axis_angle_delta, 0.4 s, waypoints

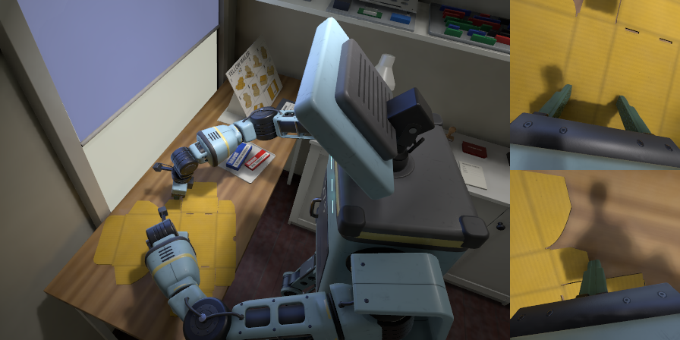R 563 -195 14, 22 -1 -97, 19 -98 5, 0. L 513 2 17, 7 -37 -93, -98 -20 0, 80. Base. Camera 256 494 987, 3 -67 -74, -99 -14 8

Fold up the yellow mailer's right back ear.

right position: -0.1 0.8 1.7; rotation: 0.94 0.33 0.00 1.0; gripper: 0.0
left position: 0.0 0.0 -1.1; rotation: 0.11 0.97 0.23 0.3; gripper: 8.0
base: 0.0 0.0 0.0
